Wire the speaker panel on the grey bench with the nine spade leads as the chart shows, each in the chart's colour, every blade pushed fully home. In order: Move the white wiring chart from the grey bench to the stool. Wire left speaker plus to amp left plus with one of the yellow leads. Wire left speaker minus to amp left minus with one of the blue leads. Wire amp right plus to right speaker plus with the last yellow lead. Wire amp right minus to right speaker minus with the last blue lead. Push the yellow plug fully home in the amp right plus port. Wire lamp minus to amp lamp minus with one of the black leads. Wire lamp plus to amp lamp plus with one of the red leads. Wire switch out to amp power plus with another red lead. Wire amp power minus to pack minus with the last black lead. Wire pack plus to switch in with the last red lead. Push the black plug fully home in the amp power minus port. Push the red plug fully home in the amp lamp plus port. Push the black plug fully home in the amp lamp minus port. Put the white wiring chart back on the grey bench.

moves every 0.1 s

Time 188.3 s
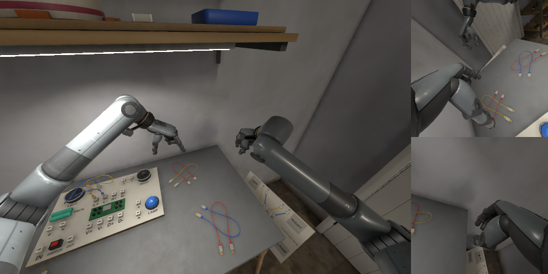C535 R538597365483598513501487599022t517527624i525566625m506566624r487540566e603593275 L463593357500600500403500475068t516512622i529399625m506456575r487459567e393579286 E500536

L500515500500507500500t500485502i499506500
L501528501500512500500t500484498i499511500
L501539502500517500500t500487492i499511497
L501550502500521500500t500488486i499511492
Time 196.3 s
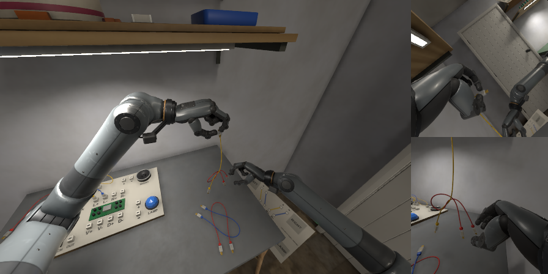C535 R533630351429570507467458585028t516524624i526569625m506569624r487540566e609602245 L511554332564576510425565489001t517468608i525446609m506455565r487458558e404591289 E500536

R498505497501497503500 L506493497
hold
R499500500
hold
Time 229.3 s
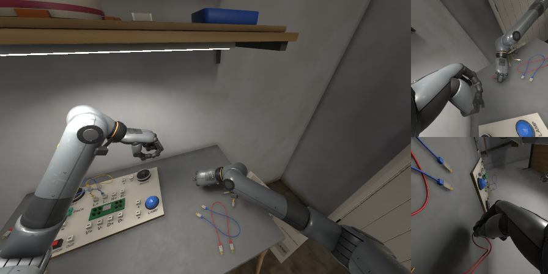C535 R492645358471578556405482476000t516542625i524551625m506548625r486543556e591604276 L452588342507600505418509444000t517461607i524450608m506455565r487458558e396602269 E500536

hold
hold
hold
hold
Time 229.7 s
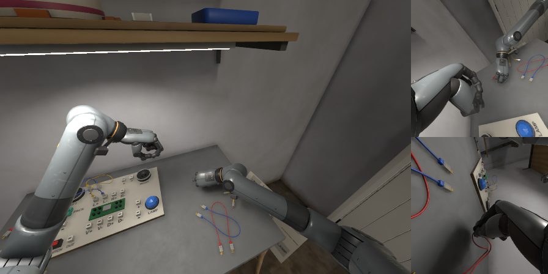C535 R492645357471578556405482476000t516542625i524551625m506548625r486543556e591604276 L452588342507600505418509444000t517461607i524450608m506455565r487458558e396602269 E500536

hold
hold
hold
hold
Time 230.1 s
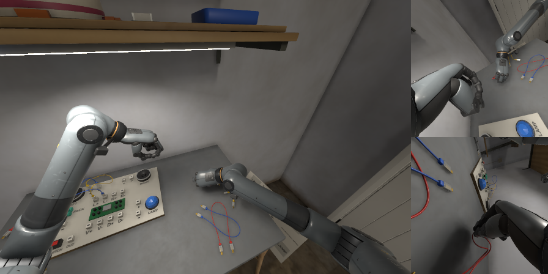C535 R492645357471578556405482476000t516542625i524551625m506548625r486543556e591604276 L452588342507600505418509444000t517461607i524450608m506455565r487458558e396602269 E500536

hold
hold
hold
hold
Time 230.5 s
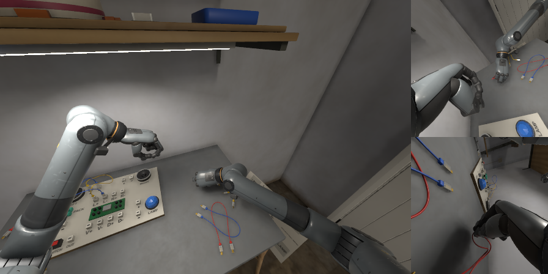C535 R492645357471578556405482476000t516542625i524551625m506548625r486543556e591604276 L452588342507600505418509444000t517461607i524450608m506455565r487458558e396602269 E500536

hold
hold
Rt501511497i500497499m500496498r500500501
Rt501501499i500504500m500505499r500499504
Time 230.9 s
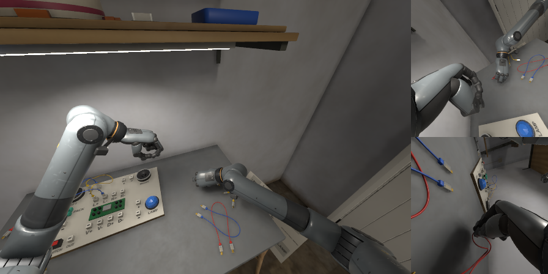C535 R492645357471578556405482476000t516542625i524551625m506548625r486543556e591604276 L452588342507600505418509444000t517461607i524450608m506455565r487458558e396602269 E500536

Rt501487500i501514500m500516500r500497507
Rt500479500i502518500m500519500r500499506
Rt500481499i502518498m500518500r500500506
Rt500490499i501510499m500509500r500500504
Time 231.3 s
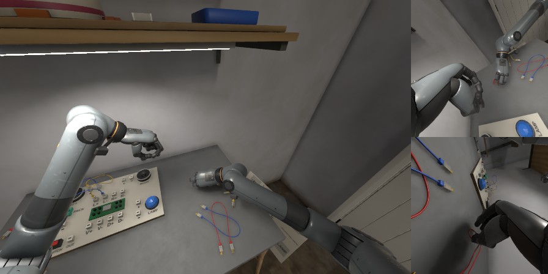C535 R492645357471578556405482476025t517526625i525568625m506567625r487541564e591604276 L452588342507600505418509444000t517461607i524450608m506455565r487458558e396602269 E500536

Ri500503500
hold
Ri500499500
hold
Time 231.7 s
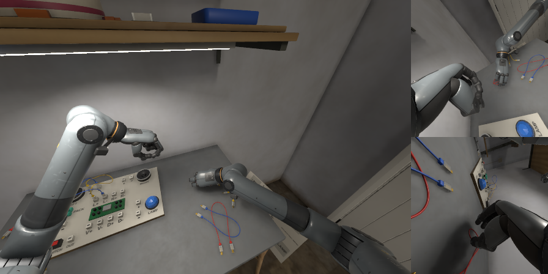C535 R492645357471578556405482476031t517523624i526571625m506571625r487540566e591604276 L452588342507600505418509444000t517461607i524450608m506455565r487458558e396602269 E500536

hold
hold
R501499500
hold
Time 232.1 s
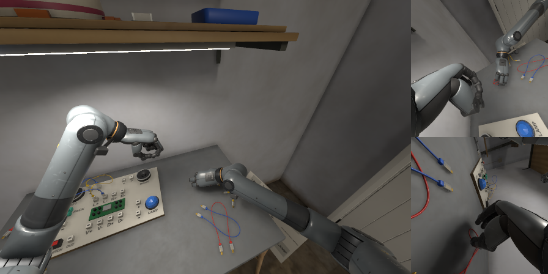C535 R492645357471578556405482476031t517523624i526570625m506571625r487540566e591604276 L452588342507600505418509444000t517461607i524450608m506455565r487458558e396602269 E500536

R501497498
R502493496
R503489495
R504485493
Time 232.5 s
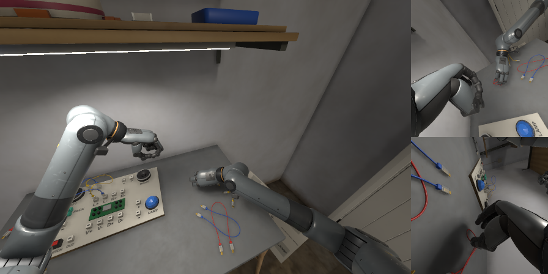C535 R493642356471578556405482476031t517523624i526570625m506571625r487540566e593604275 L452588342507600505418509444000t517461607i524450608m506455565r487458558e396602269 E500536

R506480492
R508471493
R509462495
R512455496499501500500
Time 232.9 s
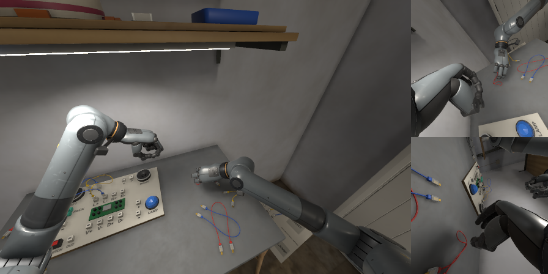C535 R496630353471578556405482476031t517523624i526570625m506571625r487540566e598600274 L452588342508600505418509444000t517461607i524450608m506455565r487458558e396602269 E500536

R517455499498504501500
R522463502495510503500
R526473504492515505500
R530483506490519507500
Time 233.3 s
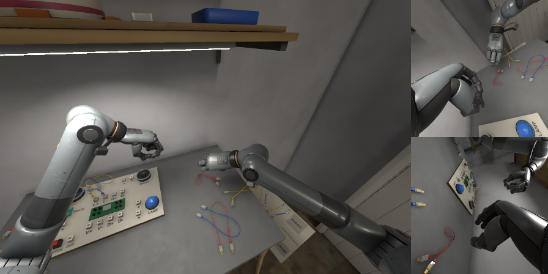C535 R506614353475580554403476490031t517523624i526570625m506571625r487540566e604595272 L452588342508600505418509444000t517461607i524450608m506455565r487458558e396602269 E500536

R533489508490522508500
R534491509489524508500
R533490509489523507500
R533490508489523507500
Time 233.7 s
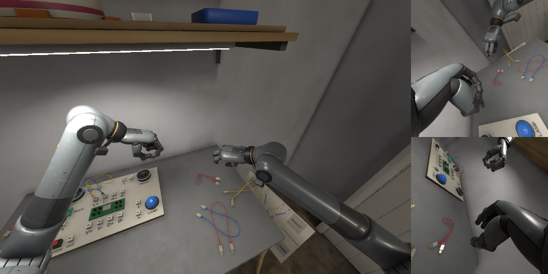C535 R518610356481585549408467523031t517523624i526570625m506571625r487540566e608596264 L452588342508600505418509444000t517461607i524450608m506455565r487458558e396602269 E500536

R533491508489523507500
R533491509489524508500
R534491509489524507500
R534491508489523507500
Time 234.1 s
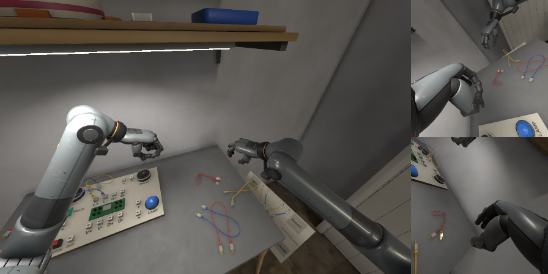C535 R535605360487592538430465562031t517523624i526570625m506571625r487540566e608598259 L452588342508600505418509444000t517461607i524450608m506455565r487458558e396602269 E500536

R533490508489523507500e497505497
R534491509489523507500
R535491509489524507500
R534491509489524507500
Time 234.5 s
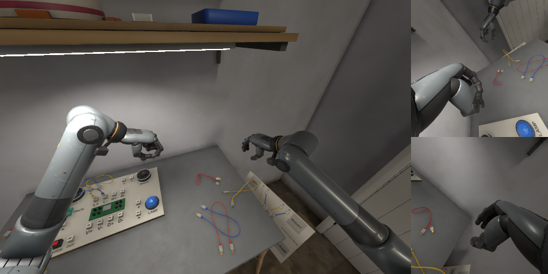C535 R550602363488596527460471587031t517523624i526570625m506571625r487540566e608600259 L452589342507600505418509444000t517461607i524450608m506455565r487458558e396602269 E500536

R533490509489523507500
R532491509489522507500
R528492507491519506500
R521494505494514504500
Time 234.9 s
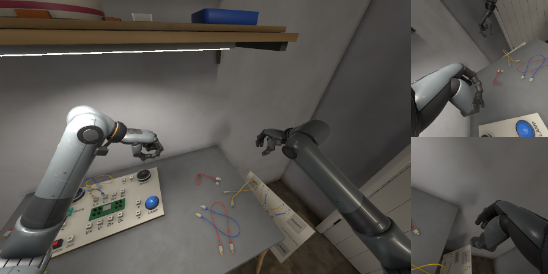C535 R564598366484597516493482598031t517523624i526570625m506571625r487540566e607598262 L452589342507600505418509444000t517461607i524450608m506455565r487458558e396602269 E500536

R513497503496508502500
R505498501498503501500
hold
hold
